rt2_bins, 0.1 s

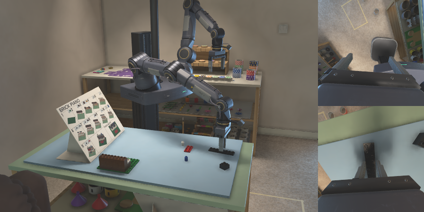R 679 -172 41, 0 0 -100, 38 -92 0, 31. L 272 265 317, 0 0 -100, 0 -100 0, 110. Base. Camera 1549 -1301 719, -73 61 -31, 65 76 -3

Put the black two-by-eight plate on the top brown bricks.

0 127 128 126 128 128 128 184 128 128 128 128 128 128 0 128 128 128
